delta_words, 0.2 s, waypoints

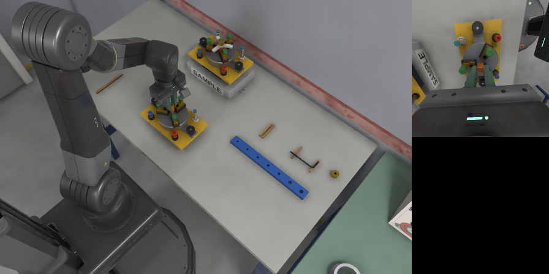R -128 930 654, 0 100 0, -69 0 -72, 15. Base. Camera 1068, -1 87 49, 100 1 0

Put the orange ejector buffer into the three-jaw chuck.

R down 18 away 1 tipaway 0 close 15 B500500500
